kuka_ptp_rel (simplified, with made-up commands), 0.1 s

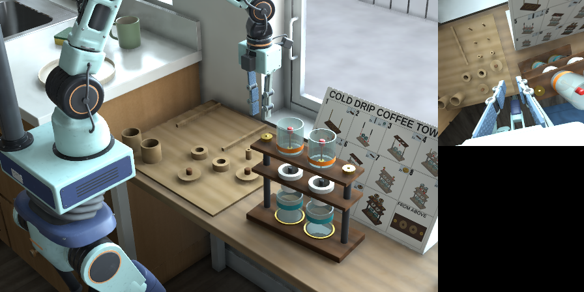R joints 9 23 -18 107 9 52 -32, 449 -189 1010, 0 0 -100, 0 -100 0, 30. Torso joints 385. Base. Camera -690 -1292 1881, 57 63 -53, 73 -69 -4

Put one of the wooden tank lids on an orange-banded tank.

PTP_REL {A1 -0.78, A2 2.05, A3 0.83, A4 0.98, A5 0.59, A6 -2.95, A7 0.98}
GRIP(33.8)
